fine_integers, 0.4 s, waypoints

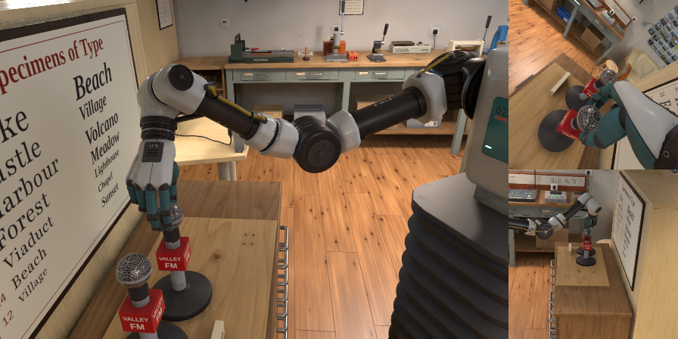R 639 -216 216, 0 0 -100, 45 89 0, 47, tips 15 10 124, 24 72 126, 7 73 126, -10 40 66, -21 39 60. Base. Camera 717 385 597, -35 -82 -45, -92 40 -3
63865,-21613,21564,7309,30532,43,4735,1492,1017,12445,2435,7242,12579,656,7262,12608,-1004,4029,6606,-2135,3916,5957,0,0,0

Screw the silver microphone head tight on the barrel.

63829,-21947,21446,16888,26465,-37,2982,1574,2957,12245,2305,6401,12387,562,6305,12255,-1004,4029,6306,-2035,3916,5657,-1,7,-2
